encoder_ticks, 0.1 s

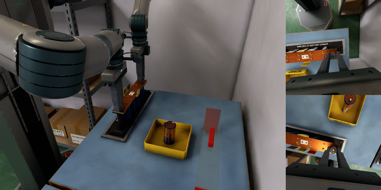R joints 81 24 -101 122 -105 82 101, 446 -49 116, 0 0 -100, -3 -100 0, 27. L joints 94 43 -117 125 78 -68 -100, 476 205 117, 0 0 -100, 6 100 0, 27. Torso joints 786. Base. Camera 699 -665 557, -21 83 -52, 97 22 -3
2965,2319,902,3434,852,2985,3201,27,3112,2537,719,3465,2932,1269,909,27,786,0,0,2048

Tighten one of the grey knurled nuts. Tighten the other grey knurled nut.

2925,2325,948,3433,837,3027,3621,0,3134,2529,689,3466,2934,1291,477,0,786,0,0,2048
